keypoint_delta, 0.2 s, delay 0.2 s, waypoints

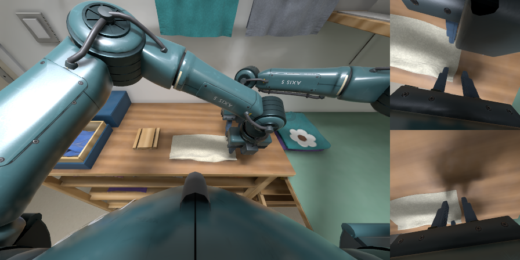R 148 388 331, -4 98 -21, 100 4 0, 32. L 148 388 254, -3 98 21, 100 3 0, 32. Base. Head 0 48. Camera 426, 0 74 67, 100 0 0

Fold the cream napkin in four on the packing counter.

R494517498496499499505499499 L496516504505500499496500499 B500500500 E500498
